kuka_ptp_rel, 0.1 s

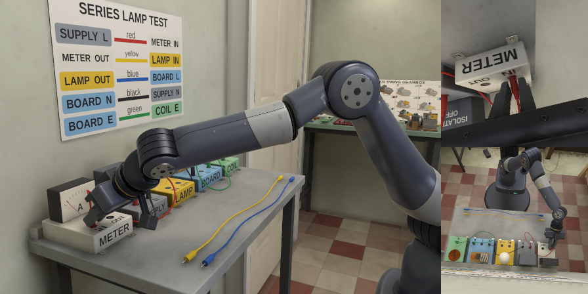R joints -36 47 56 -40 43 57, 684 334 61, 74 0 -67, -1 100 -1, 16. Torso joints 291. Base. Camera 156 805 356, 45 -86 -22, -89 -46 0

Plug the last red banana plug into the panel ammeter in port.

PTP_REL {A1 0.02, A2 -0.08, A3 0.12, A4 -0.01, A5 -0.06, A6 0.02}
GRIP(21.5)
